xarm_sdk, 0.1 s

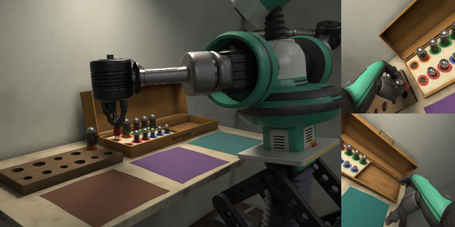R 458 -305 1039, 0 0 -100, 100 0 0, 96, tips 15 -12 123, 21 106 124, 4 106 125, -13 107 122, -28 104 102. L 540 199 919, 0 0 -100, -100 -5 0, 17, tips 15 -29 124, 24 -60 126, 6 -61 125, -10 -43 56, -22 -42 51. Base. Camera -399 932 1209, 66 -72 -21, -73 -68 2
right.set_servo_cartesian([458.5, -304.8, 1039.1, -180.0, 0.0, 90.0])
right.set_gripper_position(850)
right.move_thumb(14.9, -12.0, 123.1)
right.move_index(21.1, 105.6, 124.2)
right.move_middle(3.9, 106.3, 125.3)
right.move_ring(-12.6, 106.7, 121.6)
right.move_little(-28.2, 104.3, 102.2)
left.set_servo_cartesian([539.6, 199.4, 918.7, -179.8, 0.2, -87.3])
left.set_gripper_position(148)
left.move_thumb(14.8, -28.5, 124.3)
left.move_index(23.8, -59.9, 125.7)
left.move_middle(5.8, -60.7, 125.1)
left.move_ring(-10.1, -43.3, 55.7)
left.move_little(-21.8, -42.1, 51.0)
base.move(0.0, 0.0, 0.0)

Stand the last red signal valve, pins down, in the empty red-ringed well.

right.set_servo_cartesian([459.1, -305.1, 1039.3, -180.0, 0.0, 90.0])
left.set_servo_cartesian([546.5, 157.1, 914.3, -179.8, 0.2, -87.3])
left.set_gripper_position(16)
left.move_thumb(16.8, -43.5, 120.3)
left.move_index(22.1, -50.9, 122.7)
left.move_middle(5.7, -54.9, 122.9)
left.move_ring(-10.2, -43.6, 55.4)
left.move_little(-21.1, -41.3, 51.8)
base.move(0.2, -0.1, 0.0)
